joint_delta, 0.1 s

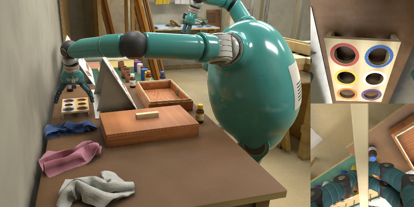R joints 120 84 -69 129 105 -91 -26, 396 -204 270, 31 0 -95, -17 98 -6, 6, tips 0 -12 145, 12 12 146, -12 11 146. L joints 90 78 -82 65 -67 67 48, 600 445 76, 22 -20 -95, 70 71 1, 126, tips 0 75 145, 12 -74 147, -12 -74 147. Torso joints 453. Base. Camera -315 1312 502, 48 -81 -34, -86 -51 0

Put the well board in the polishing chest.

R500500500500500500500494t500521489i500481491m500482492 L489487498493497487500500 B500500500
